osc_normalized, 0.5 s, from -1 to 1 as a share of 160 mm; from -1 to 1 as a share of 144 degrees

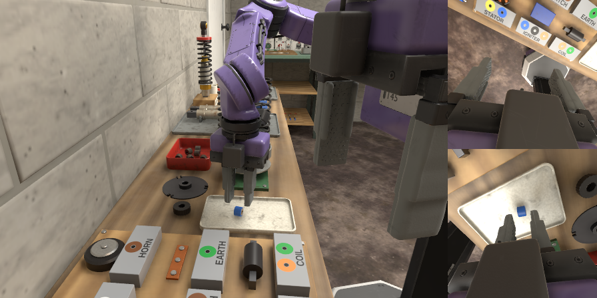R 474 19 45, 0 0 -100, 87 -50 0, 27. L 451 329 241, 0 1 -100, 0 -100 -1, 94. Base. Camera 592 517 352, -16 -91 -38, -98 18 -1

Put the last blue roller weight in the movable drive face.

[0.002, 0.002, -0.066, 0.000, 0.000, 0.000, 0.43, 0.000, 0.000, 0.000, 0.000, 0.000, 0.000, -1.00, 0.000, 0.000, 0.000]
